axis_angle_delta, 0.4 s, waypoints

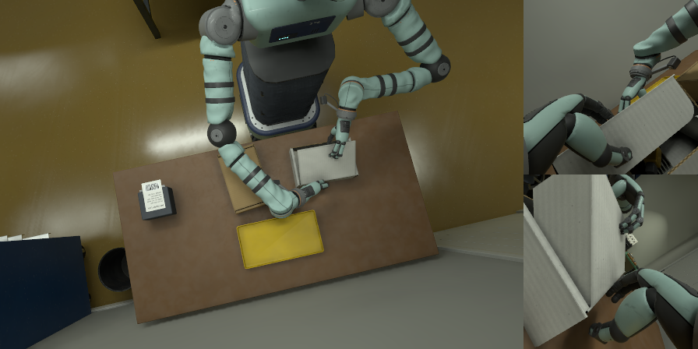R 588 -24 770, 1 31 -95, -21 93 30, 43, tips 13 11 104, 18 67 105, 3 67 105. L 470 47 845, 37 -35 -86, -90 9 -42, 40, tips 13 -13 104, 18 -65 105, 4 -67 105. Base. Camera 661 -240 1975, -14 3 -99, 22 98 0

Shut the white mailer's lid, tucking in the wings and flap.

right position: 0.0 0.0 -0.1; rotation: -0.36 -0.41 0.84 0.2; gripper: 4.4; thumb: 0.0 0.0 0.0; index: 0.1 0.1 0.1; middle: 0.0 0.1 0.0
left position: -0.7 0.1 -2.1; rotation: -0.05 -1.00 0.00 8.1; gripper: 2.6; thumb: -0.1 -0.5 -0.1; index: 0.0 0.1 0.0; middle: 0.0 0.1 0.0
base: 0.0 0.0 0.0
